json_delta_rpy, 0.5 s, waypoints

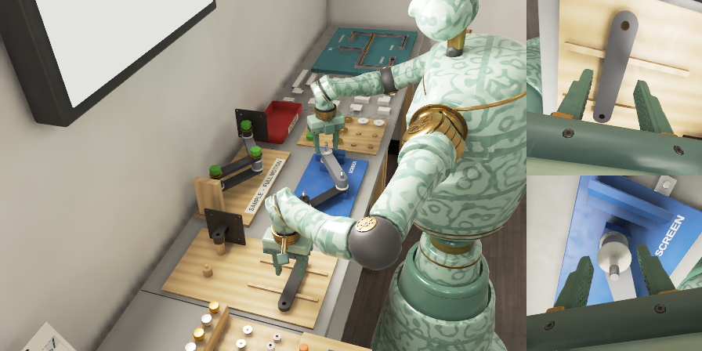R 430 -126 88, -1 -1 -100, -80 -60 1, 51. L 344 410 76, 0 0 -100, 100 6 0, 48. Base. Camera -27 1202 1018, 38 -71 -59, -91 -41 -8

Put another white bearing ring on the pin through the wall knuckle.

{"right": {"position": {"x": 4.8, "y": -68.4, "z": 13.8}, "rotation": {"roll": 0.0, "pitch": 0.0, "yaw": -7.2}}, "base": {"forward": 0.1, "left": 0.0, "turn_left": 0.0}}
